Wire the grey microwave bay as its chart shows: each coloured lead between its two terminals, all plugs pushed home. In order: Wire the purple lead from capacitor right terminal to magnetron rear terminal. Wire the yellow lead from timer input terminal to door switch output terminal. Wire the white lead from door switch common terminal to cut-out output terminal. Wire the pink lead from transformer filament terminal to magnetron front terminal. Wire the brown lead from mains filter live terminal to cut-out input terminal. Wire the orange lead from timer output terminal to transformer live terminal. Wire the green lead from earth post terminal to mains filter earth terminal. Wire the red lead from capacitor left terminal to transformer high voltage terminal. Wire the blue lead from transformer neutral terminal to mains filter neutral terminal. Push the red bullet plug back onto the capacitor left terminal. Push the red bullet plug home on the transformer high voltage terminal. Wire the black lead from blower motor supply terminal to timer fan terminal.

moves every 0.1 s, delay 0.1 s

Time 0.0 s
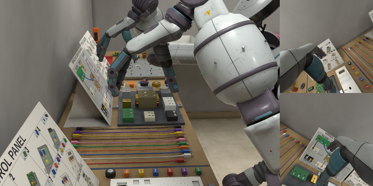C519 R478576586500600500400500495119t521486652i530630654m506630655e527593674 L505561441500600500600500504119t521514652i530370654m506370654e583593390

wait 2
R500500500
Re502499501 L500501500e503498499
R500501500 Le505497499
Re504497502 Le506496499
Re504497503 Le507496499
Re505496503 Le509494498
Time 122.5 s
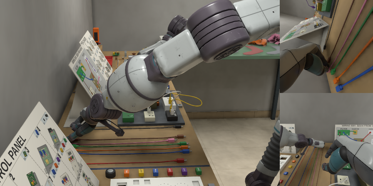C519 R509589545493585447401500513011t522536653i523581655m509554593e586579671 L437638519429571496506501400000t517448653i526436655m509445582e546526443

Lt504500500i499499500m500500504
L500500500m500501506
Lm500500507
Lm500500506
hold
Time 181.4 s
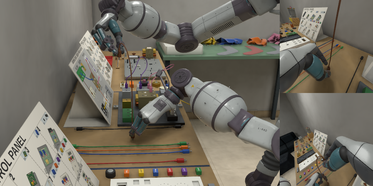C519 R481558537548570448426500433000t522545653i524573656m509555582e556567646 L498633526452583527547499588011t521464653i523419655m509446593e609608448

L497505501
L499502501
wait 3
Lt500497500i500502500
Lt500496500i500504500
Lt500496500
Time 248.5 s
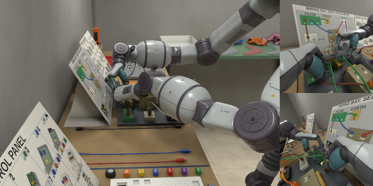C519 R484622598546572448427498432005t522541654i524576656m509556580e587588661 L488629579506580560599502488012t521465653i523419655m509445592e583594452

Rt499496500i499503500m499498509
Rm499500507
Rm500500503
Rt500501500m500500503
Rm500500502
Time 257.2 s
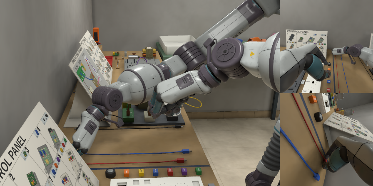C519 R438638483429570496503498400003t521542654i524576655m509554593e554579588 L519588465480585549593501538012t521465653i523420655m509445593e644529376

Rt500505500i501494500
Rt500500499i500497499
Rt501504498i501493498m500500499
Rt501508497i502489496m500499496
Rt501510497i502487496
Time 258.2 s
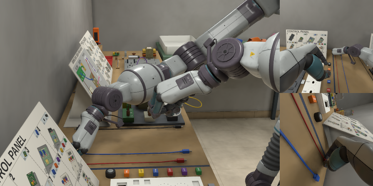C519 R438638483429570496503498400000t521546653i524574655m509554586e554579587 L519588465480585549593501538012t521465653i523420655m509445593e644529376

R499502502501501499500m500500496
R498491502501502495500 L500502501
R498478501501504491500m500500496 L500504501
R498462500500507488500 L500506502
R501456501500509485500m500501498 L501507502
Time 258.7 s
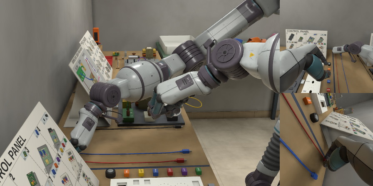C519 R438632483435576500498498400000t521546653i524573655m509554580e551576587 L519589466480585549593501538012t521465653i523420655m509445593e644530376

R504454501499509483500e484477499 L502508502
R507453502499509482500 L502508502
R511455504498509482500 L501509503
R513456505497509483500 L501508503
R517459506497509483500 L501508503
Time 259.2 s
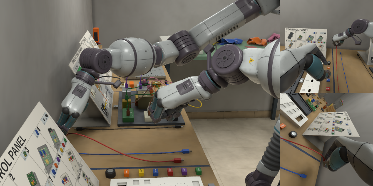C519 R442610485458591505483498401000t521546653i524573655m509555579e545567587 L519593467480585549593501538012t521465653i523420655m509445593e643532377

R519459506497509483500 L501508503
R522461506496509483500 L501508502
R523463507496509483500 L501508502
R525465508495508483500 L501509502
R527466508494508484500 L501508502
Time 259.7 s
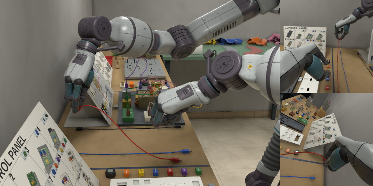C519 R455587488490599502466499406000t521546653i524573655m509555579e542562591 L520597468480585549593501538012t521465653i523420655m509445593e643536378

R529469508494509484500 L501508503
R530471508494509484500 L501507503
R531474508493509484500e504508513 L500508503
R533476508492509484500 L500508502
R532478509491509484500e507512516 L500508502
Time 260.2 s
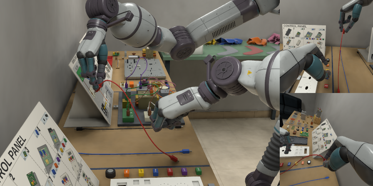C519 R472571492516598489450498413000t521546653i524573655m509555579e544566598 L520602470480585549593500538012t521465653i523420655m509445593e643540379

R532480509491508485500e505507525 L500507502
R533482508491508485500e503502534 L500508503
R533485508490509485500e505502537 L501508504
R533487508489509485500e511512530 L500508503e498504502
R532489507489508486500 L500508502
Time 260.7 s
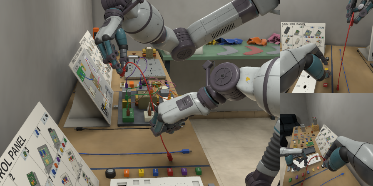C519 R489562495535589471438499422000t521546653i524573655m509555579e546568611 L520605471480585549593500538012t521465653i523420655m509445593e643543380

R529493505490507488500t503509497m500501500 L500508502
R524494503491506490500 L500507502
R518496503493505492500t502508498i501490497 L499507503
R513499502495504494500t502509498i502489497 L499508503
R509499501496502496500t501508498i501490497 L499508503
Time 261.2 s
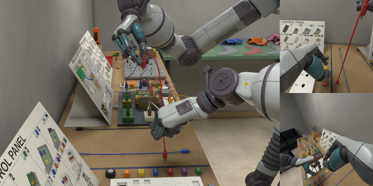C519 R504556497546574451427499431000t522545653i524572655m509556579e556580619 L520609472480585549593501538012t521465653i523420655m509445593e642547381

R505500500498501497500t501505499i501494498 L500508502
R499501499t501504499i500495499m500500501 L500508503
R494501499m500499502 L499508503
R486503498m500499503 L498508503
R479504498499500500500i501495498 L498507503
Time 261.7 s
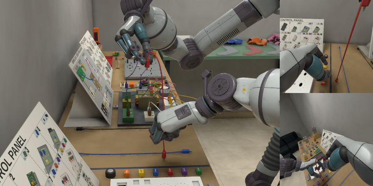C519 R504557497548571448426500432000t521544653i524573656m509555580e556581618 L520614474480585549593501538012t521465653i523420655m509445593e642551383

R480504498 L499506502
R485503499 L500505501
R493501499m500500501 L500503501
R498500500
hold
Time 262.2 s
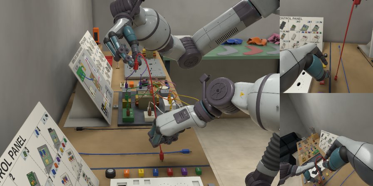C519 R496558496548570447426499432000t521544653i524573655m509555582e554579616 L519616475480585549593501538012t521465653i523420655m509445593e642553384

hold
hold
hold
hold
hold
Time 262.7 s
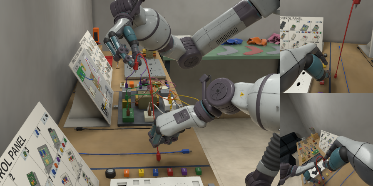C519 R496558496548570447426499432000t521544653i524573655m509555583e554579616 L519616475480585549593501538012t521465653i523420655m509445593e642553383

hold
hold
hold
L498504502501507499500
L495508505501514498500
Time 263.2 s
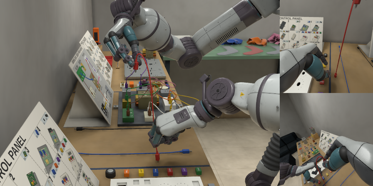C519 R496558496547571447426499432000t521544653i524573655m509555583e554579616 L519616475480585549593501538012t521465653i523420655m509445593e642553383

L494509506501517498500
L494510506501517498500
L494510505502517498500
L494509505502517498500
L494509505501517498500
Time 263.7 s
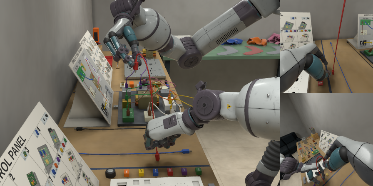C519 R496558496547571447426499433000t521544653i524573655m509555583e554579616 L517621478497584553599497510012t521465653i523420655m509445593e634549383

L494510506501517498500
L494510507501517498500
L495511508501516498500
L498514510501512498500e483509508
L502517512500507499500
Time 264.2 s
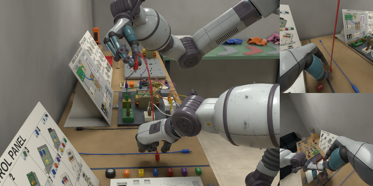C519 R496558496547571447426499432000t521544653i524573655m509555583e554579616 L515626481517583553598494479012t521465653i523420655m509445593e624550386

L503515510500503500500
L503511507
L502507504
L501505503
L500503502
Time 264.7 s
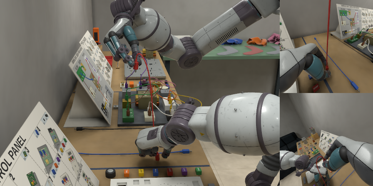C519 R496558496547571447426499432000t521544653i524573655m509555583e554579616 L516633486521583552596493473012t521465653i523420655m509445593e620554388

hold
hold
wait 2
Lt500499500i500502500
Lt500496500i501506500
hold
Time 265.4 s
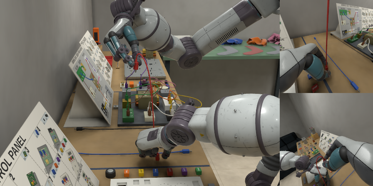C519 R496558496547571447426499433000t521544653i524573655m509555583e554580616 L516634486521583552596493473009t522464653i523422655m509445593e620555389

Lt500496500i501506500
Lt500496500i501506500
Li501506500
Lt500496500i501506500
Lt500498500i500503499
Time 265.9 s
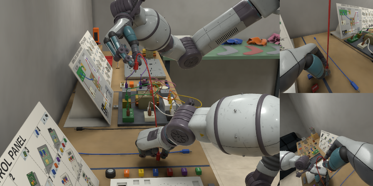C519 R496558496547571447426499432000t521544653i524573655m509555583e554580616 L516634486521583552596493473001t522459653i525429656m509445593e620555389

Lt501492498i501509497m500500497
Lt501486495i502514494m500501496
Lt502484495i503515494
Lt501483495i503517494m500500496
Lm500500496
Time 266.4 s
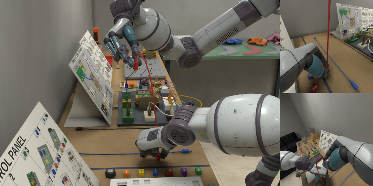C519 R496558496547570447426499433000t522544653i524573655m509555583e554580616 L516634486521583552596493473000t522457653i525431655m509446589e620555389

Lm500500496
Lm500500496
L500498500
R500501501 L500486501t503484495m500500496
R500501503 L500472502
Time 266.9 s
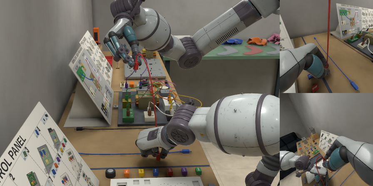C519 R496558496548570447426499432000t522544653i524573655m509555583e554580616 L517633487521583552596493473000t521457653i525431655m509446583e620554389

R499502507 L499458505500501500500m500500497
R499504511500501500500 L499449508500502500500
R499505513 L499446512500502501500m500499498
R499505515501501499500 L498448517500503501500
R498508524501502499500 L497455528500503501500e483494503
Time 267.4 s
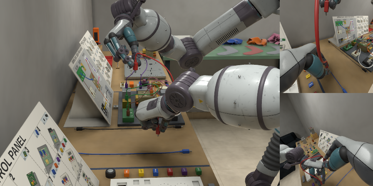C519 R496560501547571447426499433000t522544653i524573655m509555583e556581619 L516609491521583551595494471000t521457653i525431655m509445579e620547385

R496511536501503499500 L495463538500503501500e476502509
R495514547500503499500 L494476548500503501500e470512516
R494514552500503500500 L493485554e467518521
R495516554501503499500 L494494553501502500500
R495515553501504499500 L495498550501502501500
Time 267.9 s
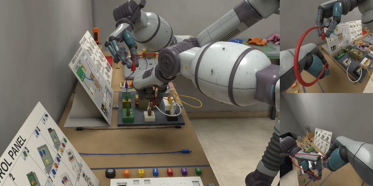C519 R493566523545571445422501438000t522544653i524573655m509555583e563583634 L514594514522584550594496466000t521457653i525431655m509445579e607550391

R495515552501504499500 L494499547500502502500
R495515552501503499500 L495500547500502501500
R495515554501503499500 L495500547500502501500
R495516554501504499500 L495501547
R495516553501504499500 L495501547500501501500e472514531
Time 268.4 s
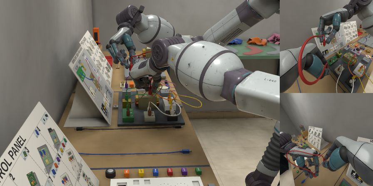C519 R491574551542571443418503443000t522544653i524573655m509555583e575585652 L511594539522584549593497463000t521457653i525431655m509445579e591561406

R494515553501503499500 L495500547500502501500
R494515553501503499500 L495500546500502501500
R495516553501504499500 L495500546500501501500
R496516553501504499500 L495500547500501502500
R495515554501504499500 L495500547500502502500
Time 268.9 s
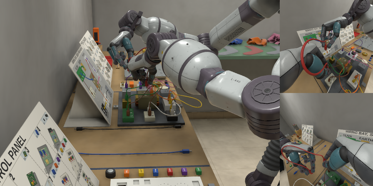C519 R488583580538571441414505450000t522544653i524573655m509555583e586583667 L508594564523584549592498460000t521457653i525431655m509445579e577568425

R495515553500504499500 L495500547e478507538
R495516553500503499500 L495500548500501501500e478505539
R495517553501503499500 L495501550500502501500e479506542
R495518552501504499500t502506499 L495503552501502501500e481507545
R495522550501504500500t502507498i501494498m500500499 L494506552501502502500e484506545
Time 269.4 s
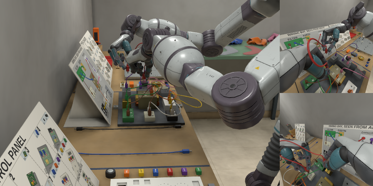C519 R485592611535571439410507456000t522544653i524573655m509555583e597580678 L505595593524584548590500456000t521457653i525431655m509445579e563573451

R496526547501504500500t501505499i500496499 L495511549e488507543
R497536537501504499500t501506498i501494498 L496523537500501502500
R498545525501503499500t501507498i501493498m500500499 L498535524
R498543512t501508498i501492498m500501498 L498538511
R499533503t501509497i501491497 L499532503501500501500
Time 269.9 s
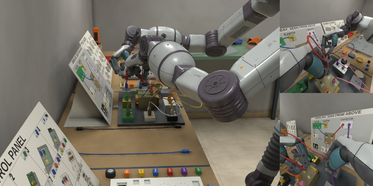C519 R483612628533571437408508461000t522545653i524573655m509555581e601582679 L503608610523585547589501454000t521457653i525431655m509445579e561579467

R500518500t501510497i501490497m500501498 L500519499
R501507500t500509497i502490497
Rt500505498i501493498
Rt500504499i501494499m500499501
Rm500499502
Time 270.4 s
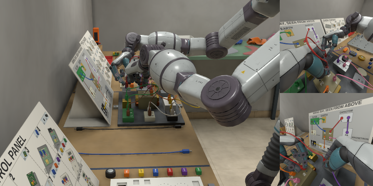C519 R483617628532571438408508461000t522545653i524573655m509556579e602583678 L504613610523585548589502454000t521457653i525431655m509445579e563581468

hold
Rt500506499m500500502 L500500500
hold
hold
R499500501500501505500t500508498i501492498 L500501501497500496500
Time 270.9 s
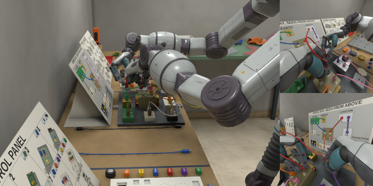C519 R483617628532571438408508461000t522544654i524572656m509555582e602583678 L503613610523585548589502454000t521457653i525431655m509445579e563581468

R499501501499501508500t500509497i501491497m500500499 L500503501495500493500
R500502501499500506500t501510497i502490497m500500498 L500503501497500494500
R500503500m500500497 L500505500
R500503499 L499504500
R500503499 L500503500
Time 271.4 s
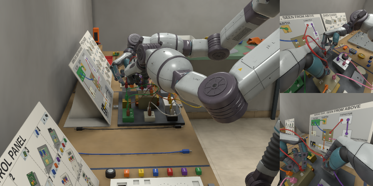C519 R483617629526573437408500462000t521545653i525572655m509555580e604585677 L504615611529585544589494454000t521457653i525431655m509445579e561579470

R500503500 L500503500e499498499
R500504500 L500503501
R500504500 L500504501
R500505500 L500505500
R500505500i501490497 L500505500
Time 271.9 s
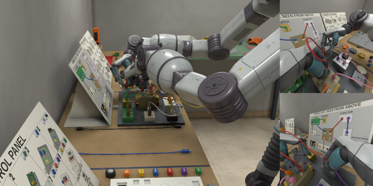C519 R483619629526573437408500462000t522545653i525572655m509555579e604586677 L504616611529585545589494454000t522457653i525431655m509445579e561579470

R500506499t501511497i501488496 L500506500
R500507499t501513496i502486495 L500507500
R500507500t501515495i502485495 L499508500
R500508500t501516495i502484495 L500509500499500500500
R500507499t501518494i502483494
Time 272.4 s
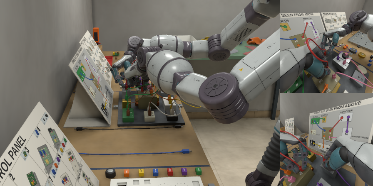C519 R483620629526573437407500462000t522545653i525571655m509555579e604586676 L504618611529585545589494454000t522457653i525431655m509445579e561580470

R499503499 L500504500
R499498501 L499502500
hold
hold
L500502500
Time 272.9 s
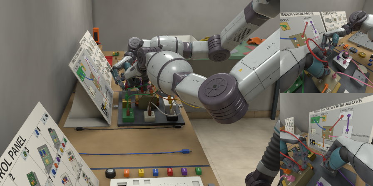C519 R483622628526573437408501462000t521545653i524571655m509555579e605587676 L504618611529585544589494454000t522457653i525431655m509445579e561580470

hold
Lt501484495m500499500
Rt502511496i502489495m500500502 Lt500489497i501511496m500500503
Rt501500499i500500499m500500505 Lt500499499i500498499m500502508
Rt500492500i499508500m500499512 Lt500506500i499490499m500501509
Rt501491500i499509500 Lt500507500i499489500
Rt500491500i499509500 Lt500507500i499490500m500500503
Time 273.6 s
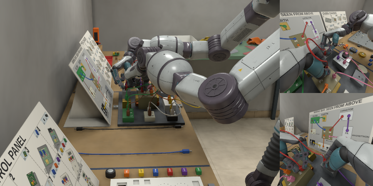C519 R483621628526573437408500462004t521541653i524576655m509554587e605586676 L504618611529585544589494454004t522460653i524425654m509446587e561580470

Rt500496500i499503500m500500503 Lt500503500i499496500m500500503
Rt500499500
Ri500499500 Lm499500503
Lm499500503
hold
hold
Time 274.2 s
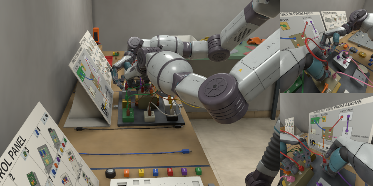C519 R483621629526573437408500462012t521535653i523581655m509554592e605586676 L504619611529585544589494454012t522465653i523419654m508446592e561580470

R497490508 L497491495
R493478517 L494480490
R489466525 L490469485
R488463528 L489466483
R490459531501499500500t500501500 L488463482e489480485
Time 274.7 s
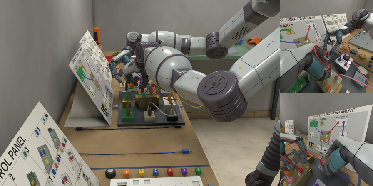C519 R480613635526573437408500462012t522535653i523581655m509554592e602582679 L502611607529585544589494454012t522465653i523419654m508446593e560577467

R496460527503498501500 L489462482e489478485
R515472509507494503500 L491465478e493480482
R533486487511490505500 L493469473
R532496467512489507500 L498476466499500500500
R520499455512489507500 L503484461499500501500
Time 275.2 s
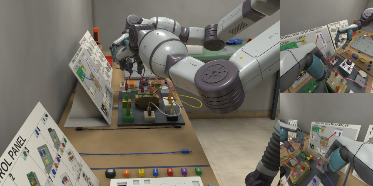C519 R486597641527582449412500453011t522536653i523581655m509554592e605574688 L496591594528585544589494454012t522465653i523419654m508446593e556566455

R508502447512488507500 L506491458499500501500
R500503443512488508500 L506495456499500501500
R496502443511489509500 L506495457498501501500e514491463
R495501444510490509500 L507495458e515489464
R495501444509490509500 L508494458499501501500e517489465
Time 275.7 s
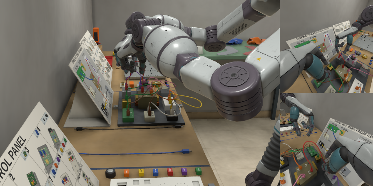C519 R488598614522594474423500436011t522536653i523581655m509554592e597576681 L499587571526587542589495454012t522465653i523419654m508446593e564562435

R495502443509489509500 L508494457498500501500
R495503444509489510500 L507495457
R495502444508490510500 L507495457499501500500
R495503445508490511500 L508495457498501501500
R496503444508490511500 L508495458
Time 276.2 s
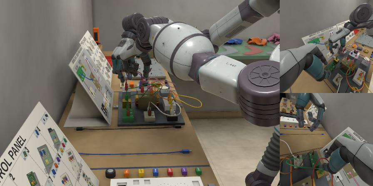C519 R485600587510599492436500424011t522536653i523581655m509554592e586579670 L503584551524588540589496454012t522465653i523419654m508446593e573559421

R496502444507490512500 L508495458499500501500
R496501443506490512500 L507495457499500501500e524484470
R496498440506490512500t504512499 L508494456498501501500
R496500440508490512500t503511499 L508495454
R496505443507490512500t502505499 L508496456499500500500
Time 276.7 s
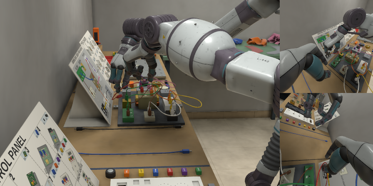C519 R481601556486599506453499412012t521535653i523581655m509554592e572583650 L507581526522591537589497454012t522465653i523419654m508446593e589550401

R495505446505490513500t501500500 L507495458499500501500
R496504448504490513500t500498500 L507494459498500501500
R496504448504489513500 L508494459498500501500
R493505448504489514500 L508494457498500501500
R489508449503489515500t499499500 L508496456499500501500
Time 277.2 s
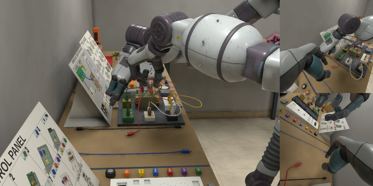C519 R478603530465593511469499405010t522537653i523581655m509554592e565585636 L511578505520592535589498454012t522465653i523419654m508446593e602543391

R482511454502489515500 L507495457499500501500e530478481
R475514461502489515500 L507495458498500501500
R466517470501489515500 L507494458
R461522478500489514500 L508495458499500501500
R460530486500491512500 L508494457499500501500
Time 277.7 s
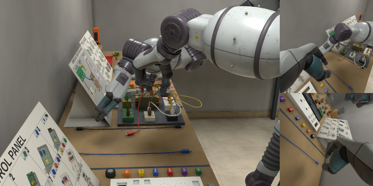C519 R466608506440580506489499401011t521536653i523581655m509554592e560584621 L515576482518593532589499454012t522465653i523419654m508446593e618532382

R466537491500493510500 L508495458498501501500
R477537497499496506500 L506496464
R487532500 L505497473499500501500
R494520503 L503498486
L501499496
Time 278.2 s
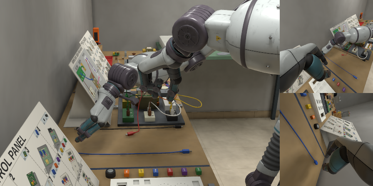C519 R450625500429571500500499400011t521536653i523581655m509554592e558584614 L518574462515594530589500454012t522465653i523419654m508446593e631523376

hold
hold
hold
hold
R496508499
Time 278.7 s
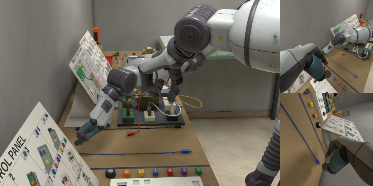C519 R450626501429571499499498400011t521536653i523581655m509554592e558584614 L518573461515594530589500454012t522465653i523419654m508446593e632522376

R491516498
R489520498500501500500
R489518498
R491515499
R494511500
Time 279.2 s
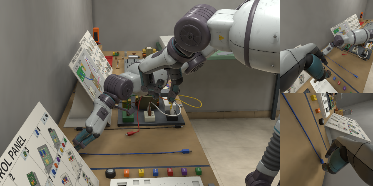C519 R446634500429571500498498400011t521536653i523581655m509554592e557584609 L518573461515594530589500454012t522465653i523419654m508446593e632522376

R497507500
R499506500
R500505500
R500504500
R500504501
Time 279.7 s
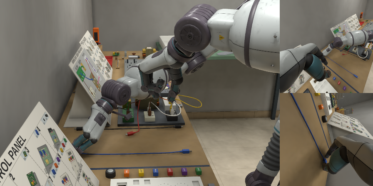C519 R444638500429571500499498400011t521536653i523580655m509554592e557584607 L518573461515594530589500454012t522465653i523419654m508446593e632522376

hold
R500504501501500500500
hold
hold
R501502501
R502501501
